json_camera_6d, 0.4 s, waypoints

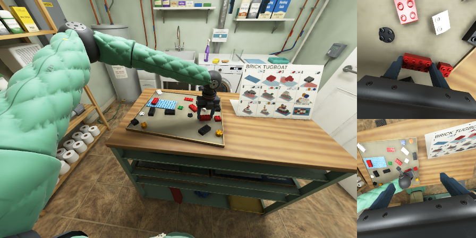R 263 -421 457, 0 76 65, 100 5 -6, 110. L 150 -16 674, 0 76 65, 100 -5 6, 62. Camera 469, 0 -76 -65
{"right": {"position": [0.263, -0.421, 0.457], "rotation": [0.079, -0.651, 0.755, 0.997, 0.049, -0.062], "gripper": 0.110}, "left": {"position": [0.150, -0.016, 0.674], "rotation": [-0.078, -0.649, 0.757, 0.997, -0.052, 0.059], "gripper": 0.062}}

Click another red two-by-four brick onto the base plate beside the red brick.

{"right": {"position": [0.263, -0.420, 0.456], "rotation": [0.079, -0.651, 0.755, 0.997, 0.048, -0.062], "gripper": 0.110}, "left": {"position": [0.099, -0.060, 0.674], "rotation": [-0.336, -0.617, 0.712, 0.942, -0.219, 0.256], "gripper": 0.053}}
